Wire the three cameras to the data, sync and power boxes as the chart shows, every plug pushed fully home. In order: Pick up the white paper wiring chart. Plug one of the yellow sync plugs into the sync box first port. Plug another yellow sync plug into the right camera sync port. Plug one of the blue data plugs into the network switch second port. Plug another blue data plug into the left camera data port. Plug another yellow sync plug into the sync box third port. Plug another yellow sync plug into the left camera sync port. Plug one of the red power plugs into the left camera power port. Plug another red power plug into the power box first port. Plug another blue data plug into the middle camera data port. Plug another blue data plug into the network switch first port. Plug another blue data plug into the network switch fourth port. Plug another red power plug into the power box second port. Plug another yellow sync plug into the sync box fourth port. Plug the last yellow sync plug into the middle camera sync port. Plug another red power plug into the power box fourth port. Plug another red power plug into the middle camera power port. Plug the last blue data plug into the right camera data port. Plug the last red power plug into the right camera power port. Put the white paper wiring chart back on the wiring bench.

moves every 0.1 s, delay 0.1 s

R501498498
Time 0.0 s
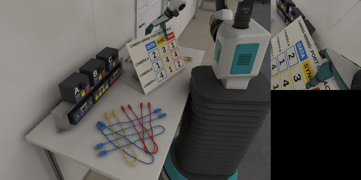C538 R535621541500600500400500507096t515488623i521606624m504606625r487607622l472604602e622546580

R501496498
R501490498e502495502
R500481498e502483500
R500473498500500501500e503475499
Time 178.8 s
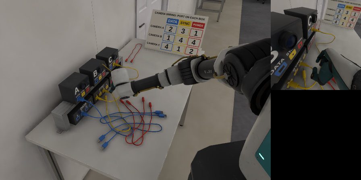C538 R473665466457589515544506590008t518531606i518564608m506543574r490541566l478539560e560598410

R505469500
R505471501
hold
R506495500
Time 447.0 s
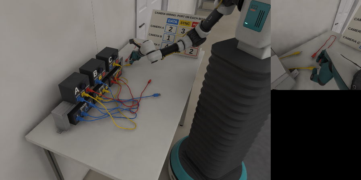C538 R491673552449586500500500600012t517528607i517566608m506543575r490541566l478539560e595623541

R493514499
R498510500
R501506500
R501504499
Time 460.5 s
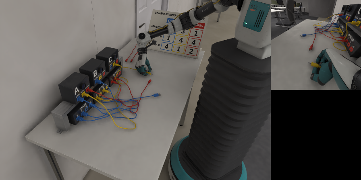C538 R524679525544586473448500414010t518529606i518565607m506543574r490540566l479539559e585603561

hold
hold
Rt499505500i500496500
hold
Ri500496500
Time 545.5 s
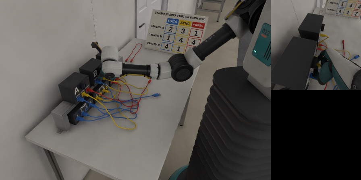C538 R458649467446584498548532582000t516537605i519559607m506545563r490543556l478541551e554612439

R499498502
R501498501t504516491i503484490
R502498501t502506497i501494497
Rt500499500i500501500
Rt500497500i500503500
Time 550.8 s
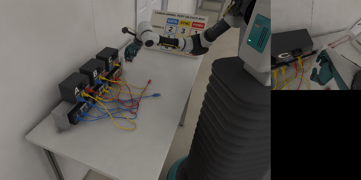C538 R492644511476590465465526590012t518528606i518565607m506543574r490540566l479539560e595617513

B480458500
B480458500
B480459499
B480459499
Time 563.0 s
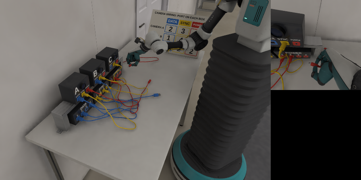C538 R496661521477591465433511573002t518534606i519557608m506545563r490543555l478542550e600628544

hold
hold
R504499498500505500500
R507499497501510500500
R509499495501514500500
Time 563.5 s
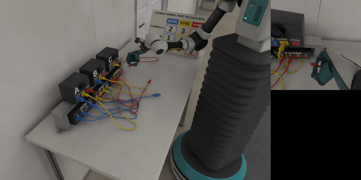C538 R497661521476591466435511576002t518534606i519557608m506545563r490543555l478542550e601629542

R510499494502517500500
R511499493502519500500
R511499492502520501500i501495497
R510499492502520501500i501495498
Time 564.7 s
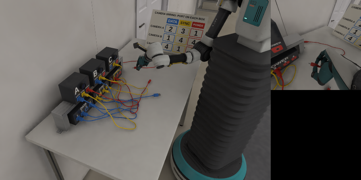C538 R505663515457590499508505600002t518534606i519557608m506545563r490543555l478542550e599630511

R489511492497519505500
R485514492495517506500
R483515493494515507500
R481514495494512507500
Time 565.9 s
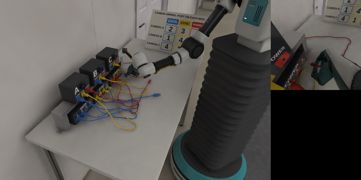C538 R490674513447584507541518590002t518534606i519557608m506545563r490544555l478542550e582621505

hold
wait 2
R500497499
hold
hold
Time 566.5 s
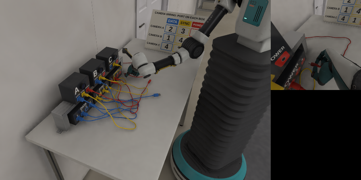C538 R490673513447584507541518590002t518534606i519557608m506545563r490543555l478542550e582621505

R501498499
hold
hold
R498498501500501500500
R493498503500502500500
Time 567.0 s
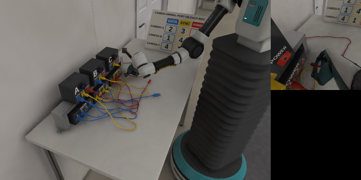C538 R489673513447584507541518589002t518534606i519557608m506545563r490543555l478542550e581621505

R491497504
R492498503
R495498502
R497498502
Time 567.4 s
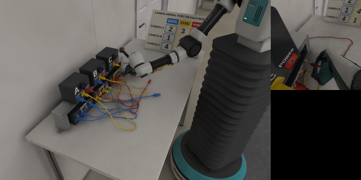C538 R485673515447584508542518589002t518534606i519557608m506545563r490543555l478542550e577618505

R498498502
R498498502
R497498501
R497498501
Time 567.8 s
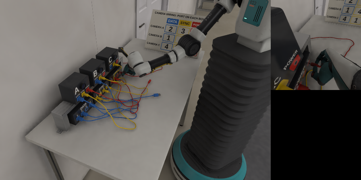C538 R484673515447584508542518589002t518534606i519557608m506545563r490543555l478542550e576617505

hold
R499497500i501494497
Rt501506497
Rt501507497i501492496
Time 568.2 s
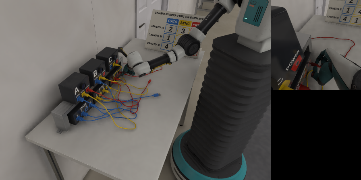C538 R484673516447584508542518589002t518534606i519557608m506545563r490543555l478542550e575617505

Rt501509496i501491495
Rt502514493i503487492m500500501r500499501l501499501
R499497500t503521487i505481486
R498497500i505480485
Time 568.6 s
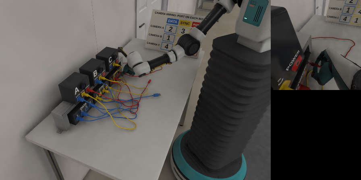C538 R484673516447584508542518589001t518535606i518557608m506545563r490543556l478541551e575616505

R497497501t503522487i505479485
R496497501m500500499
R496497501r499501499
R495496501
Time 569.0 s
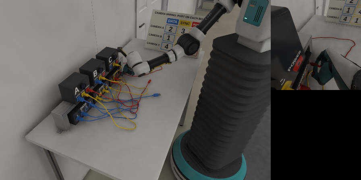C538 R483673516447585508542518589000t518536606i518557608m506545563r490543556l478541551e574616504

R494496502
R493496502
R493496502
R493496502
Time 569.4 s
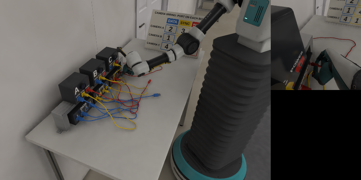C538 R482673516447585508543518589000t517536606i518557608m506545563r489543556l478541551e573615504

R493495501
R494495501
hold
hold
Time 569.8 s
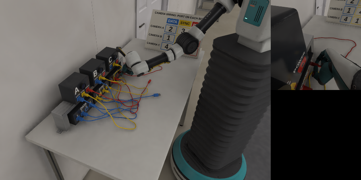C538 R482673516448585508543518589000t517536606i518557608m506545563r489543556l478541551e572614504

R497496501
R499497500t504516491i504483489
Rt501506497i501493497
Rt500499500i500501500
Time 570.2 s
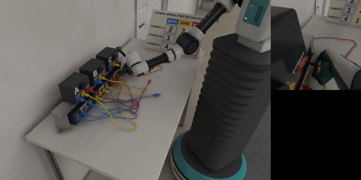C538 R482673516447584508543518589001t517535606i518557608m506545563r489543556l478541551e573615505

Rt500497500i500503500
Rt500495500i499505500
hold
Rt500499500
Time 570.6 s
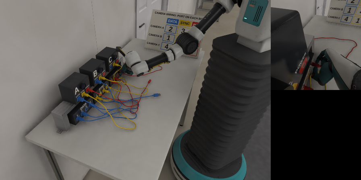C538 R481673517447584508542518589008t517531606i518562608m506545563r489543556l478541551e573614504

Ri500502500m500499505r500498503l500499502
R503497499t501500500m500498507r500499503l500498505
R505493499m500498508r500498506l500499504
R509489498m500500506
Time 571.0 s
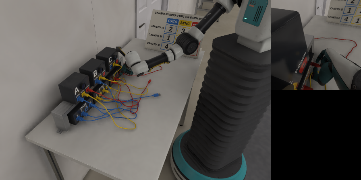C538 R482672516447584508542518589008t517531606i518564608m506542570r490541561l478540556e574615505

R516484496m500501504l501500502
R523482494m500501503r500500502
R525484492r500500502
R523490492r500500502l500500502
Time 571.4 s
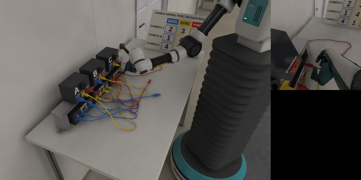C538 R489667514447584508542518589008t518531606i518564608m507543574r490541563l478540557e581621506

R515495494r500500502
R507498496
R502498498r500500501l501500501
hold
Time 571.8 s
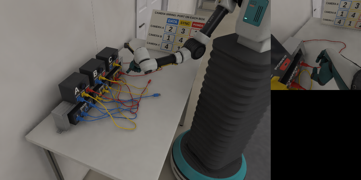C538 R493666513447584508542518589008t518531606i518564608m507543574r490541565l478540559e584623505

R501498500
hold
hold
R501498508501496502500t500498500i500502499
R500497517501492504500
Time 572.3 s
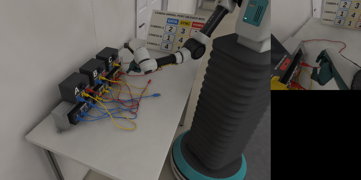C538 R492666514445583507539518590010t518530606i518565608m507543574r490541566l479540559e585623506

R500497530501489506500
R499495538502487507500
R499490547504485504500
R500484550506484501500
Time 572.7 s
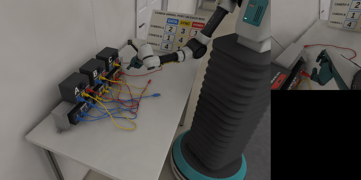C538 R492664528440580500523518596011t518529606i518566607m506544574r490541566l479540559e592628521

R500480551507484497500
R500480551508484495500
R497482550508484495500
R494487547508485495500
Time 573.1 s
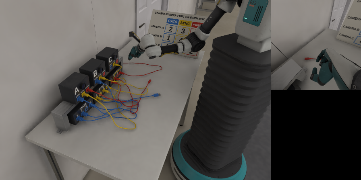C538 R491657548445583495502507600011t518529606i518566607m506544574r490541566l479540559e595626544

R489501536507489496500
R484514524505493497500
R483523510503497499500
R484522501
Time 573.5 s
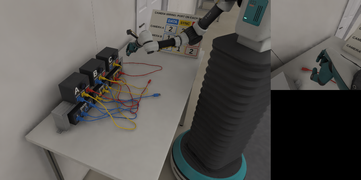C538 R485663559449586495490500600011t518529606i518566607m506544574r490541566l479540559e592623551

R491515497500500500500
hold
hold
hold
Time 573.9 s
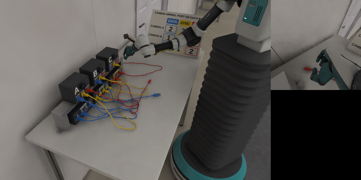C538 R483666559449586495490500600011t518529606i518566607m506544574r490541566l479540559e590623548

hold
R496504498501496500500
R491510497501491500500t500503499i500498499m500500499
R488514496500489500500t500500501i499500500m499500500
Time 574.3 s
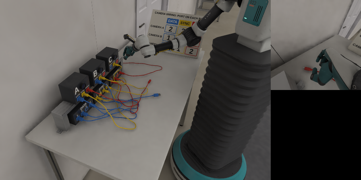C538 R481668558449586493485500599011t518529606i518566607m506544574r490541566l479540559e590623547

R488513497500490500500t500502500i500498500
R488514497500493500500t500504499i500496499m500500497r500500497l500500498
R489516496t500506498i501494498
R493515496t500498501i500501501m500500501r500500501l500499501
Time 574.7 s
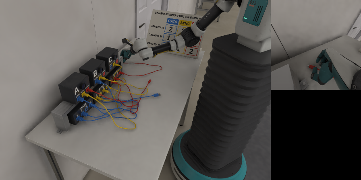C538 R476675557451586487475500597004t518534605i518561606m506543571r490541563l478540558e587623544

R497511497m500500502r500500502l500500502
R500507499m500500502
R502505500i500501500m500500501r500500501
Rl501500500
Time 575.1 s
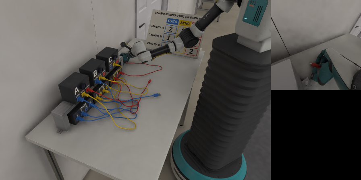C538 R475679557451586487475500597010t518529607i518565608m506543573r490541566l478539560e585622541

hold
hold
Rt500501500i500499500
Rt499505500i500495500
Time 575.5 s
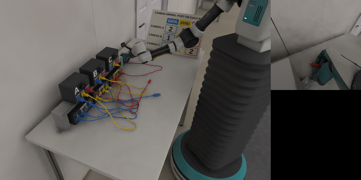C538 R476679557451586487475500597009t518530607i518564608m506543574r490540566l479539560e585622541

hold
Ri500495500
Ri501495500
Ri501495500
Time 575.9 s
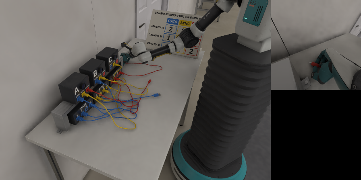C538 R476679557451586487475500597002t518534607i518559608m506543574r490540566l479539560e585622541

Rt500498499i500499499
Rt500501498i500498498m500500499r500500498l500500499
Rt500504497i500496497m500500497r500500497l500500497
Rt500503499i500498499
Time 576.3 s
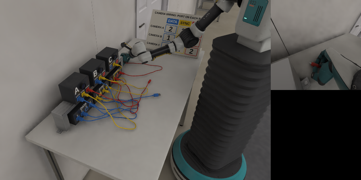C538 R476679557451586487475500597002t518534605i518558607m506543572r490540564l479539558e585622541

Rm500500497r500500497l501500497
Rt500501500m500500497r500500497
Rm500500497l500501498
Rm500500497r500501498
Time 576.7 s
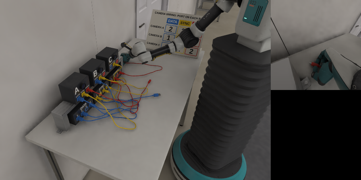C538 R476679557451586487475500597002t518534606i518558607m506543567r490541560l478540555e585622541

hold
hold
R501495499t500502499i500497499m500501500r500501499l500500499
R501491499t501503499i501496499m500501498r500501498l500501498
R500483500r500501497
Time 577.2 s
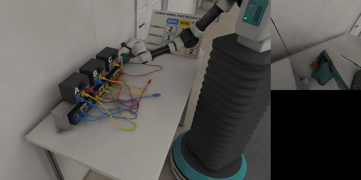C538 R476677556451586487475500597002t518534606i519558608m506544566r490542559l478541553e585623542

R501476499t500504498i501495498m500500497l500501498
R508466495498500499500t500505498m500501498r500501498
R517461489496500497500m500501498
R529465482494501495500i501494498l501500499
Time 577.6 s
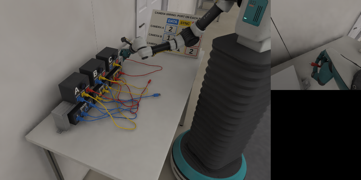C538 R480665554452587485475504597002t518534606i519557608m506545563r490543557l478542552e589622547

R537472476493501493500t501506497i501493497
R544479472492500491500t501508497
R545482471491500490500t501509496i501492495
R546485471491500489500t501510496i502491495
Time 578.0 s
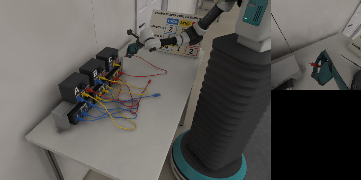C538 R494658544460589477477515596002t518535606i518557608m506545563r490543556l479542551e596623554

R546486471491500489500t501511495i502490494
R544487473492499490500
R541487475492500490500
R537489476492502491500
